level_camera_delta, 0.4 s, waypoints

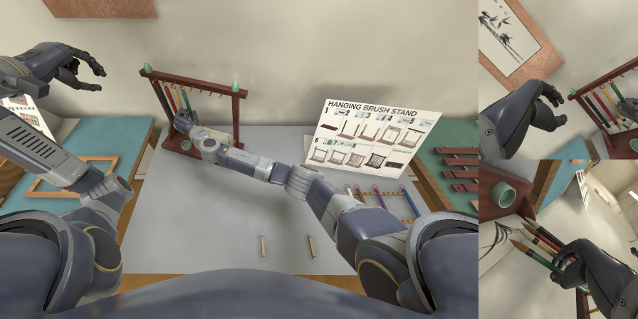R -200 448 509, 2 4 100, -100 5 2, 14, tips 15 32 125, 24 62 126, 6 61 126, -10 42 59, -22 41 53. L -378 243 407, 10 83 55, -14 56 -82, 22, tips 15 -28 125, 24 -65 125, 6 -65 126, -10 -40 66, -22 -39 60. Base. Head 0 57. Camera 674, 0 84 54, 100 0 0

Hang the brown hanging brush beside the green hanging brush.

R500500499500500500507t500496499i500503500m500504499r500500502l500499504 L500499501500500500501t500500500i500500500m500500500r500500500l500500500 B500500500
